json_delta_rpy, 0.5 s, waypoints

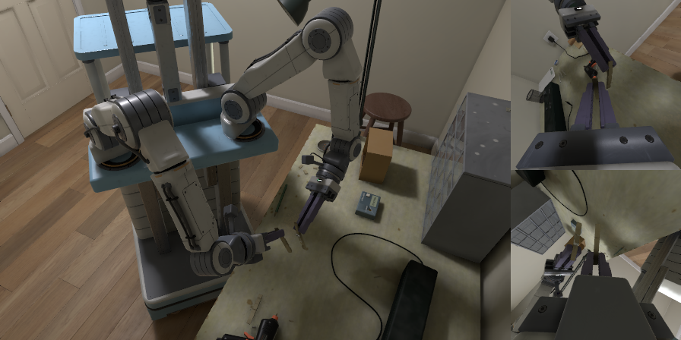R 639 149 150, -39 75 -53, -51 -65 -56, 9. L 649 209 163, 49 -71 -50, -83 -21 -52, 9. Camera 1105 -93 875, -67 26 -69, 35 94 2

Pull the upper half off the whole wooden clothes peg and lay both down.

{"right": {"position": {"x": 4.2, "y": -13.4, "z": -19.8}, "rotation": {"roll": -4.5, "pitch": -19.1, "yaw": 15.7}, "grip": 0.00}, "left": {"position": {"x": 2.9, "y": 7.5, "z": -5.7}, "rotation": {"roll": 19.5, "pitch": 0.9, "yaw": -14.9}, "grip": 0.00}}
